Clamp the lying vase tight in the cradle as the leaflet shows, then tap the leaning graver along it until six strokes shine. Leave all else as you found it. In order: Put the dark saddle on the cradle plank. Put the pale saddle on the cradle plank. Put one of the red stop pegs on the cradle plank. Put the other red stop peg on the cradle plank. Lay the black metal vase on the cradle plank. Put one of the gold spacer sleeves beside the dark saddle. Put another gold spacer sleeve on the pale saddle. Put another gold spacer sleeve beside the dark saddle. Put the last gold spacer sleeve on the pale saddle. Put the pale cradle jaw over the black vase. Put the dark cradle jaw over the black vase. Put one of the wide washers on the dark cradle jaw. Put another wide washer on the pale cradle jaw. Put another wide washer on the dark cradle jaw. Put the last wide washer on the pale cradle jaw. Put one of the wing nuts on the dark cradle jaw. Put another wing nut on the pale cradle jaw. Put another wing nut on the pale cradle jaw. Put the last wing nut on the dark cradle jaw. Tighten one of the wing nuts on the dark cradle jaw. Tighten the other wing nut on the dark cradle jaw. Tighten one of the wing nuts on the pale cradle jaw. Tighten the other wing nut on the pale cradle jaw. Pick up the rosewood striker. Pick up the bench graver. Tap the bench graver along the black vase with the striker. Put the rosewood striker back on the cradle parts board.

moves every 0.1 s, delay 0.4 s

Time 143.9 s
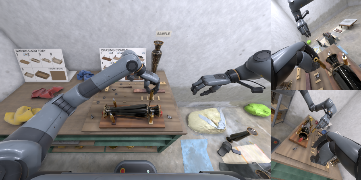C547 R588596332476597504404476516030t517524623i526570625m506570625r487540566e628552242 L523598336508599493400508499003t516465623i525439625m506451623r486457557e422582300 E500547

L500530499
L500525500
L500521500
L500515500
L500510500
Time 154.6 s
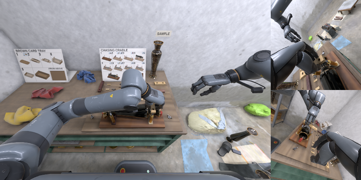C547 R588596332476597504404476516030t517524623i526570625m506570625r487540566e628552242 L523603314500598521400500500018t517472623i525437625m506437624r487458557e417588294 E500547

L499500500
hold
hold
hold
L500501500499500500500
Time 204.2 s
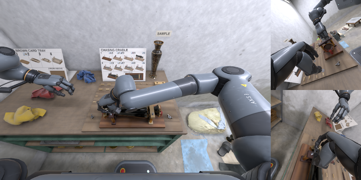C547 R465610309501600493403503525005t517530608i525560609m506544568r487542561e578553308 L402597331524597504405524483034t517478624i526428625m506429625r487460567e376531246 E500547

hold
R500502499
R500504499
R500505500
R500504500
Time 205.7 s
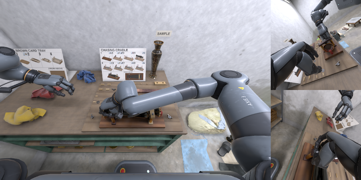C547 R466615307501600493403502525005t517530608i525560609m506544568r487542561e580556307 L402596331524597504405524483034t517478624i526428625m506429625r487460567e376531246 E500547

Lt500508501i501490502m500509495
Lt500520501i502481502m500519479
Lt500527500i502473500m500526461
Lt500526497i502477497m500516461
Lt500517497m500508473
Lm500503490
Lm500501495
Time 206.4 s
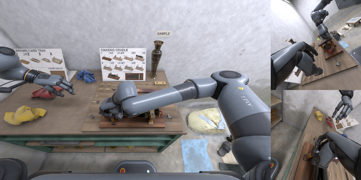C547 R466615307500600493403502525005t517530608i525560609m506544568r487542561e580557307 L402597331524597504405524483046t517491625i527414627m506444611r487460567e376531246 E500547

Lm500500497
hold
Rt500501499i500499499m500500501 Lt500495502i500504500
Rt500497501i500503499m500500503r500499502 L500499500t500489502i499509500
Rt500493501i501508500m500500506r500499505 Li499510500
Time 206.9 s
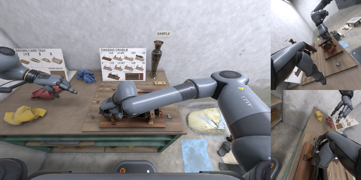C547 R466615307500600493403502525005t517530608i525560609m506544568r487542561e580557307 L402597331524597504405524483068t517512622i529399625m506457577r487460567e376531246 E500547

R501499500t500493499i501510500r500499505 L500498500t500489501
R501498500t500495499m500500504 Li499506493
R500498500 L500498500t500496499i499509488
R500495499 L501495501t500497496i499511485
R500488499 L502488502t500494491i499510489
R505478501 L510490510500498501500t500489485i499510495
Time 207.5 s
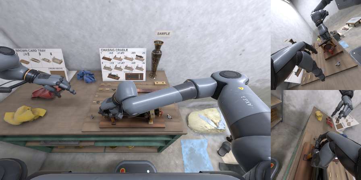C547 R466615307500600493403502525014t517525608i526567609m506544573r487540565e580557307 L402596331524597504405524483052t517502625i528410626m506456575r487460567e376531246 E500547

R513469504 L521502523499493502500t500490486i499509498
R526471510501499501500 L530514534498490503500t500490491i499505499
R540483515501499503500e541483479 L533521538498490504500t500490497i500503500
R550493518501499503500 L533525539498490504500t500499500i500503500e503517529
R554497519502499503500 L534526538498489503500t501496499i500507498m500500498r500500498e506519531
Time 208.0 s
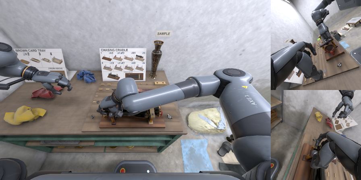C547 R467610307500600493403502525018t517523607i526570609m506544575r487540566e581553307 L404593333524597504405524481033t517490616i526426609m506456575r487460567e376531246 E500547

R553498518501499502500 L533527537499489503500t500498500i500499500m500500499r500499500
R551496518501499502500 L531524538500489504500t500496499i500498500m500500501r500500501
R552497518501499502500e532485461 L532527538499489504500m500500501r500500501
R553498516501498503500e526485461 L532526539499489503500
R554497515501498503500 L533526539499489503500t500499500
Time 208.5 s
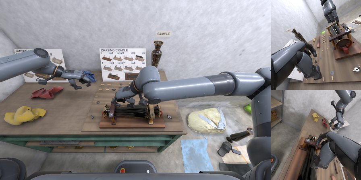C547 R488601315496600496403497524018t517523607i526570609m506544575r487540566e602546295 L420604352517598503409517463019t517480608i526434608m506456575r487460566e377539261 E500547

R554497514501499502500 L533526538499489504500
R554497512501499502500 L532526538499489504500
R555497510501499503500 L532527538499489504500
R555497509501499503500 L532528538499489503500e539513536
R556497507501499502500 L533528539499490503500e545511533
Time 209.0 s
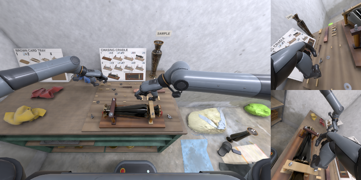C547 R516600324490599498403491522018t517523607i526570609m506544575r487540566e618539274 L437617373511599503416511446015t517476607i526432608m506456575r487460567e386547280 E500547

R556497505501499503500 L532526539499490504500e550515530
R556497504501498503500 L530526536499490504500e554519526
R556497503501498503500 L524525529499491503500
R555497502501499503500 L515523519500494502500
R553497501501499502500 L507520509
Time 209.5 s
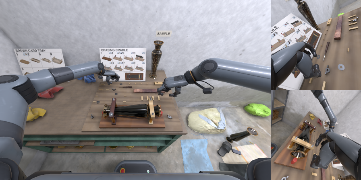C547 R545598330485599501403485520018t517523607i526570609m506544575r487540566e624534256 L453631394505600501427504431015t517475607i526432608m506456575r487460567e405555299 E500547

R546498501500499502500 L501514503
R537498501500499502500 L499508501
R525499501
R517500500
R510500500
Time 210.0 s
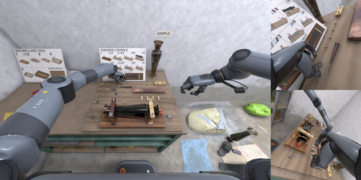C547 R574596331479598504404478517018t517523607i526570609m506544575r487540566e624530246 L464643406500600499436500423015t517475607i526432608m506456575r487460567e428565308 E500547

R505500500500500500500
R502500500
hold
hold
hold
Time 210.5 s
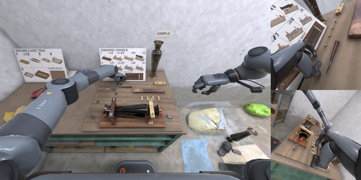C547 R587596332477597504404476516018t517523607i526570609m506544575r487540566e625530246 L464645407500600500436500423015t517475607i526432608m506456575r487460567e430566308 E500547

hold
L500492500
L499484500500499500500
L495483503500493501500
L492488504500487501500
L490497505500484500500
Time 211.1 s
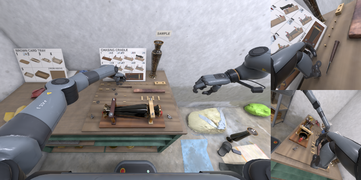C547 R588596332476597504404476516018t517523607i526570609m506544575r487540566e625530246 L464645407500600500436500423015t517475607i526432608m506456575r487460567e430566308 E500547

L489506505500483500500e499490501
L493512504500488500500e505500503
L496513503500495500500e507507501
L498512501
L499508500
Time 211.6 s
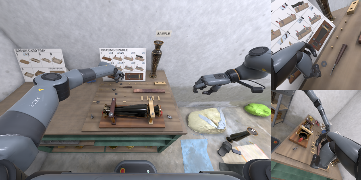C547 R588596332476597504404476516018t517523607i526570609m506544575r487540566e625530246 L460640408500600500452500412015t517475607i526432608m506456575r487460567e424560308 E500547

hold
hold
hold
hold
hold
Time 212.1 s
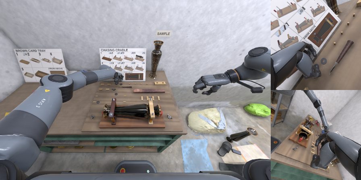C547 R588596332477597504404476516018t517523607i526570609m506544575r487540566e625530246 L459645409500600500458500409015t517475607i526432608m506456575r487460567e427562308 E500547

L503503497
L506505494
L507506493
L506505494
L504504495
L503503497
hold
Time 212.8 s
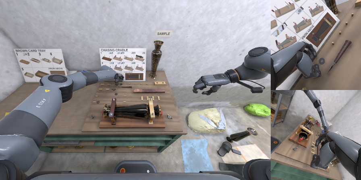C547 R588596332477597504404476516018t517523607i526570609m506544575r487540566e625530246 L460646408500600500458500409015t517475607i526432608m506456575r487460567e426562308 E500547

hold
L500500499
hold
hold
hold
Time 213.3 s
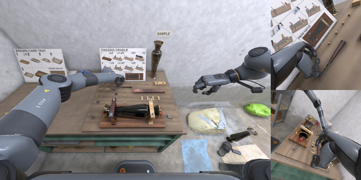C547 R588596332476597504404476516018t517523607i526570609m506544575r487540566e625530246 L462648406500600500458500409015t517475607i526432608m506456575r487460567e426562308 E500547

L499501500
L500502500
L500500500
Li500499501
hold
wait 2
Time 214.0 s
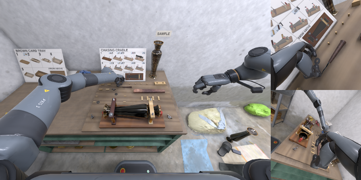C547 R588596332476597504404476516018t517523607i526570609m506544575r487540566e625530246 L462648406500600500458500409015t517475607i526432608m506456575r487460567e426562308 E500547

hold
Li500500501
Lt500495500i500505500
hold
Li500505500
Li500505500
Lt500499500i500505500
Lt500502499i500501499
Lt501499499i500502498m500500497r500500497
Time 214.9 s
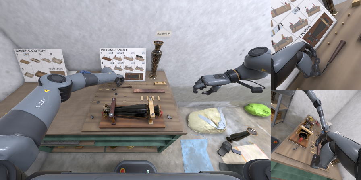C547 R588596332476597504404476516018t517523607i526570609m506544575r487540566e625530246 L462648406500600500458500409009t517472607i526436609m506456575r487460567e426562308 E500547

hold
L500501500t501496499i500503499m500500497r500500497
Lm500500497r500500497
Lt500497499i500504499m500500497r500500497
Lm500500497r500500497
Lm500500497r500500497
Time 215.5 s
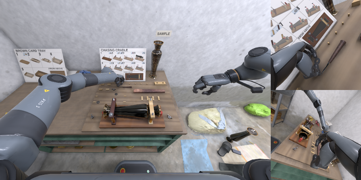C547 R588596332476597504404476516018t517523607i526570609m506544575r487540566e625530246 L462648406500600500458500409009t517472607i525438608m506456573r487460565e426562308 E500547

hold
Lm500500497r500499498
hold
hold
L500497500
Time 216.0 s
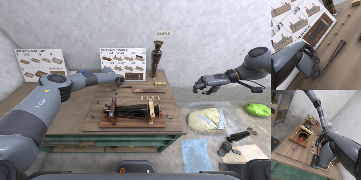C547 R588596332476597504404476516018t517523607i526570609m506544575r487540566e625530246 L462648406500600500458500409008t517472607i525438609m506456568r487460560e426562308 E500547

L500490500
L501482499
L502479496
L506478492500502500500
L513479486500505500500
L520480478500509500500
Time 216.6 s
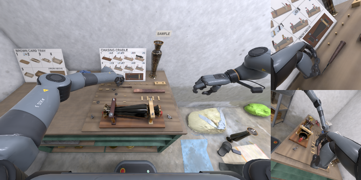C547 R588596332476597504404476516018t517523607i526570609m506544575r487540566e625530246 L462647406500600500458500409008t517472608i525438609m506456565r487459558e425560307 E500547

Re500500501 L527480469500512500500e487477495
L531480465500514500500
L533481463499514500500
L533481463499514500500
L533481463500514500500
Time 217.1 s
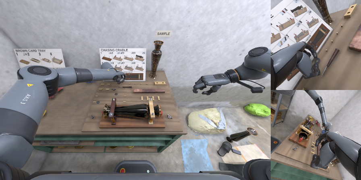C547 R588596332476597504404476516018t517523607i526570609m506544575r487540566e625530246 L468636400500600500452500412008t517472608i525438609m506456565r487459558e418551306 E500547

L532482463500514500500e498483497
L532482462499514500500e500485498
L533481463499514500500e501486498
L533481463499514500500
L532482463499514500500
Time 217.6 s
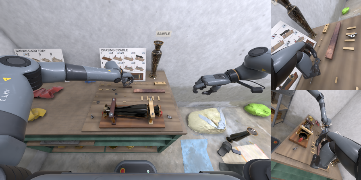C547 R588596332476597504404476516018t517523607i526570609m506544575r487540566e625530246 L485626381500600501432500427008t517472608i525438609m506456565r487459558e413541303 E500547

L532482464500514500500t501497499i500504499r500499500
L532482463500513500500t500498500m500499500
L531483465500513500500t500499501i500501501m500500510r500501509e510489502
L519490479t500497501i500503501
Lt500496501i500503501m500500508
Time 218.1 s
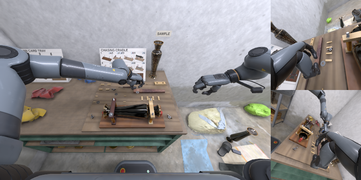C547 R588596332476597504404476516018t517523607i526570609m506544575r487540566e625530246 L503616362500600500415500447005t518470607i525441608m506456565r487459558e413534302 E500547

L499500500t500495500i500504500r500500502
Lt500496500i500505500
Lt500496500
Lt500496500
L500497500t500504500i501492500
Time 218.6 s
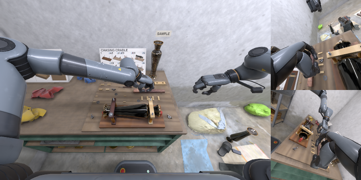C547 R588596332476597504404476516018t517523607i526570609m506544575r487540566e624530246 L515609349499600500408500461000t518466607i525445609m506456575r487460567e417530303 E500547

L498489502t499510501i501486500
L496485504500504500500t500514500i502484500
L495491505500513500500
L495500505500520500500
L495506506500524500500
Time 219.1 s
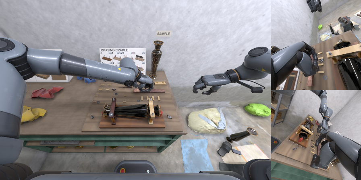C547 R588596332476597504404476516018t517523607i526570609m506544575r487540566e624530246 L515609349500600500408500461000t518462608i524448609m506456575r487460567e416530303 E500547

L494509508500526499500
L493511509500526499500
L492512509500525499500e513523508
L493513509500525499500
L494513508500525500500
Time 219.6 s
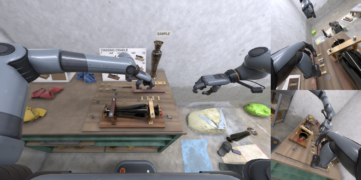C547 R588596332477597504404476516018t517523607i526570609m506544575r487540566e625530246 L512606352499600501401500485015t518476608i526432609m506456575r487460567e416535304 E500547

L494515507500526500500
L494516507500523500500
L495519507500517500500
L496523506501511500500e519513504
L497530504501506500500e513513501
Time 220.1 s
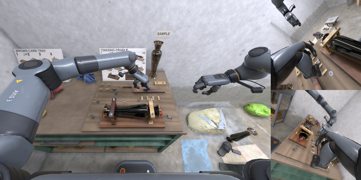C547 R588596332477597504404476516018t517523607i526570609m506544575r487540566e625530246 L509613356500600500405500531015t518476608i526432609m506456575r487460567e423548308 E500547

L498534503e512515501
L499536502e510517499
L499534501500499500500e508517498
L500527500e506514498
L500519500e506509499
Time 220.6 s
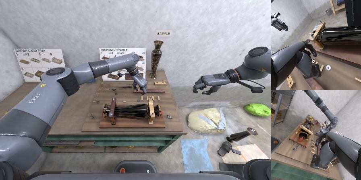C547 R588596332477597504404476516018t517523607i526570609m506544575r487540566e625530246 L506625359500600500418500557015t518476608i526432609m506456575r487460567e434557310 E500547

L500512500
L500506500
L500503500
hold
hold
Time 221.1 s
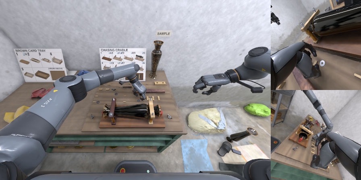C547 R588596332477597504404476516018t517523607i526570609m506544575r487540566e625530246 L506641359500600500418500557015t518476608i526432609m506456575r487460567e438565309 E500547

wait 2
L500505499
L500510499
L500512499
L500511499
L500508499
